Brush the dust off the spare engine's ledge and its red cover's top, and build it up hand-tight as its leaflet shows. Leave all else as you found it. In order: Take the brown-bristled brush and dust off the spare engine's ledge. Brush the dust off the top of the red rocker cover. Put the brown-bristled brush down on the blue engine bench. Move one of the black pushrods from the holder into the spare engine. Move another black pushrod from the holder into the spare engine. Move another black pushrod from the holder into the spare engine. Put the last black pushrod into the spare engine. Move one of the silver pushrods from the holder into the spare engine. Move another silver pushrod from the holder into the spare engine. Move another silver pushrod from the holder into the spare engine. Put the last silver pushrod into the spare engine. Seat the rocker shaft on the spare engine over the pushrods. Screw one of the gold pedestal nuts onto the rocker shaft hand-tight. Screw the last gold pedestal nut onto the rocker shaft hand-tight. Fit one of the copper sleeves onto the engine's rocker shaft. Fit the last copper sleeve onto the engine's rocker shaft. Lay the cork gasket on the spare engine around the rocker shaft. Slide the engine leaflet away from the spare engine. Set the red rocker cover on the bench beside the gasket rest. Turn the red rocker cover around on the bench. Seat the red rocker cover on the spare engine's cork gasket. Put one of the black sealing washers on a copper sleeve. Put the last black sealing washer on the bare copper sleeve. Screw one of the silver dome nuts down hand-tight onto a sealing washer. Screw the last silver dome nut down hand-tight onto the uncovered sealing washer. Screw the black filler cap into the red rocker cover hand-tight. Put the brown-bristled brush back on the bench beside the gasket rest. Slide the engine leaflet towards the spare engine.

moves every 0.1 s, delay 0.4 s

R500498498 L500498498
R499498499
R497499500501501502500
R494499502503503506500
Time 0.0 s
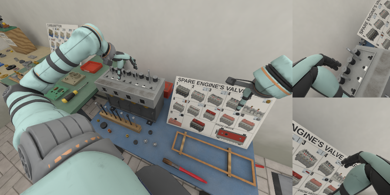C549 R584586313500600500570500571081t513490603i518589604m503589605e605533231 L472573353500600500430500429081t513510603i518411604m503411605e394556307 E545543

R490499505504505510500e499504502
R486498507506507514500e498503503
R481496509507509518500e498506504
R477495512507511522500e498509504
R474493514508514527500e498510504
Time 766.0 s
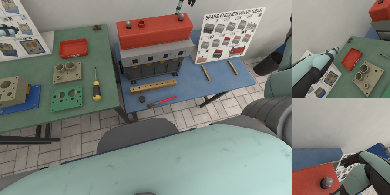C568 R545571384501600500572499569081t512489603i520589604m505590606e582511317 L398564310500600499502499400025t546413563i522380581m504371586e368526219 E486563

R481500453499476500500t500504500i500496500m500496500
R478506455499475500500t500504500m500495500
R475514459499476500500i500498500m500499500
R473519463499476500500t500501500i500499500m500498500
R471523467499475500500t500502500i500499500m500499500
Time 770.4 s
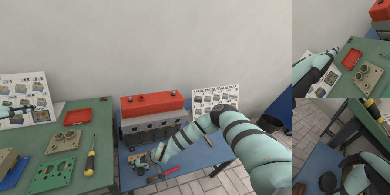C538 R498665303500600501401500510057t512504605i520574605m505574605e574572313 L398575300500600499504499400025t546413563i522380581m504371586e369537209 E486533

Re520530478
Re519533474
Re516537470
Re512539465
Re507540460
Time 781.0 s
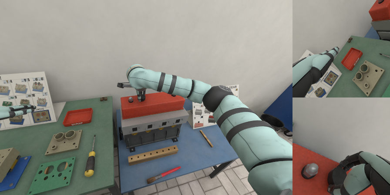C538 R497591363500600500525500597037t515516604i521565605m505566605e563555317 L398576300500600499504499400025t546413563i522380581m504371586e370537209 E486533

Rt498494500i499504500m500503500
Rm500501500
Rt499498500i499501500
R501499499500497500500
R501499498500478500500
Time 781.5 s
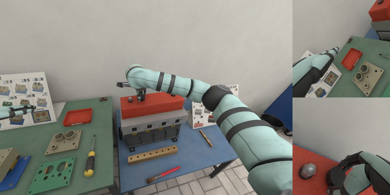C538 R497591363500600500526500596044t514512605i521568606m505570605e562555318 L398576300500600499504499400025t546413563i522380581m504371586e369537209 E486533

R502499498500456500500
R503498499500447501500
R503498500500446501500
R502498500500446500500e517517493
R501498500500446501500
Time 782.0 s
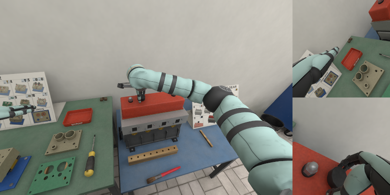C538 R496591363501600500512500599050t513508605i520571606m505571605e565557317 L398576300500600499504499400025t546413563i522380581m504371586e369537209 E486533

R500499500500446501500
R500499500500446501500t500503500i500498500m500497500
R501498500499446501500t500505500i500496500m500495500
R501497499500450501500i500495500m500495500
R500498498501469501500t500505500i500495500m500495500
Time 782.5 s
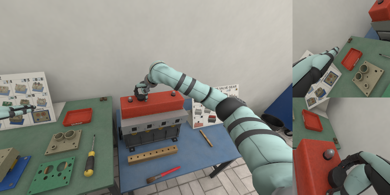C538 R496591363501600500421501561050t513508605i520571606m505571605e576565314 L398575300500600499504499400025t546413563i522380581m504371586e368537209 E486533

R501498499500494500500t500504500i500495500m501500500
R502498499500522499500t500502500i500499500m500499500
R502499499500544499500t500510498i500496499m500495498
R502498499500553500500t501517496i499493498m499490497e531505493
R502498499501554501500t502519496i499490498m499489497
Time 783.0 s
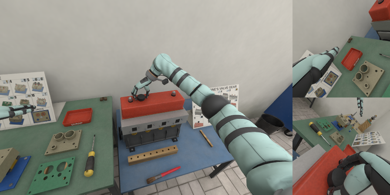C538 R497591363499600500403499477041t513513605i520566606m505566605e564564316 L398576300500600499504499400025t546413563i522380581m504371586e369537208 E486533

R501498499501554501500t502519496i498488498m499487497
R501498499500554501500
R502498499500554501500t501518496m500487497
R502498499501555500500
R502498499501555500500
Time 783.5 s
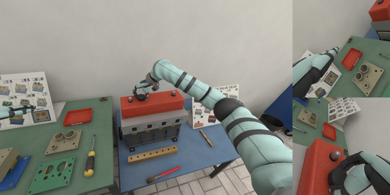C538 R496591363501600500413501550037t513516604i520565605m505566605e576565314 L398575300500600499504499400025t546413563i522380581m504371586e369537209 E486533

R503497499501551500500
R503497498501531499500
hold
R503497498501502500500
hold
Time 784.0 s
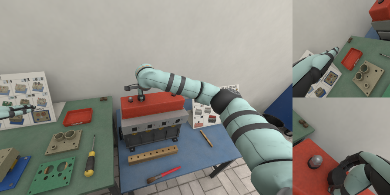C538 R496591363499600499499501600036t514516604i520565605m505566605e568557317 L398576300500600499504499400025t546413563i522380581m504371586e369537209 E486533

Rt498518496i499489498
R501498498
hold
R502498498
hold
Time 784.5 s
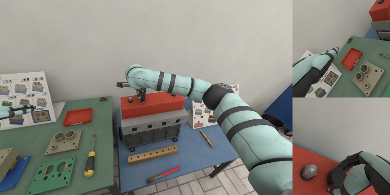C538 R497591363500600500527500596036t515516604i520565605m505565605e563554317 L398575299500600499504499400025t546413563i522380581m504371586e369537208 E486533

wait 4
Rt497517496i499490498m500489497
Rt498508499i499495500m500495499
Rt500499500i500501500m500500501
Rm500501500
Rt500498500i500501500m500501500
R501499499t500498500i500502500m500502499
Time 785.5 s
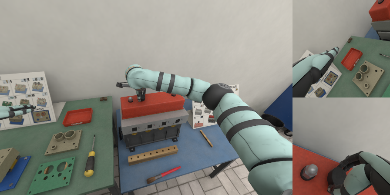C538 R496591363500600500527500596036t515516604i521564605m505565605e562554317 L398575299500600499504499400025t546413563i522380581m504371586e369537208 E486533

Rt500497500i500503500m500503500
Rt499494500i499505500m500505500
Ri499503500m500503500
Rt498496500m500501500
Rm500499500
R502498499500486500500
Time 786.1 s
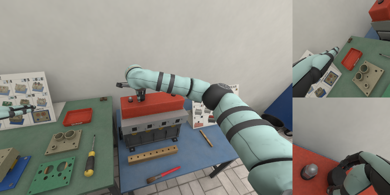C538 R496591363500600501527499596043t515513604i521568605m505569605e562554318 L398575300500600499504499400025t546413563i522380581m504371586e369537209 E486533

R502497499499463500500
R504497499499450500500
R504498499500446500500
R502499499500446501500
R501499500500446501500
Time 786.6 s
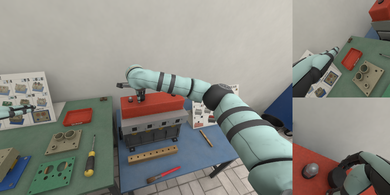C538 R496591363500600500518500598051t513508605i520571605m505571605e564555318 L398576300500600499504499400025t546413563i522380581m504371586e369537209 E486533

R501498500500446501500
R501498500500446501500t500501500m500499500
R501498500500446501500t500505500i500495500m500495500
R501499499499446501500
R500498499500460501500t500505500i500495500m500495500
